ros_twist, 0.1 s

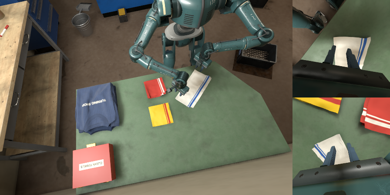R 473 -179 873, -1 2 -100, -85 -53 0, 35. L 314 16 875, 1 -2 -100, 85 53 0, 33. Base. Camera 875 -401 1843, -39 -1 -92, 17 98 -8

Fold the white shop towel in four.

right_twist: {linear: {x: 0.028, y: -0.005, z: -0.048}, angular: {x: -0.09, y: -0.03, z: 0.60}}
right_gripper: {position: 0.032}
left_twist: {linear: {x: -0.033, y: -0.010, z: -0.041}, angular: {x: 0.06, y: 0.06, z: 0.61}}
left_gripper: {position: 0.033}
cmd_vel: {linear: {x: 0.000, y: 0.000}, angular: {z: 0.00}}
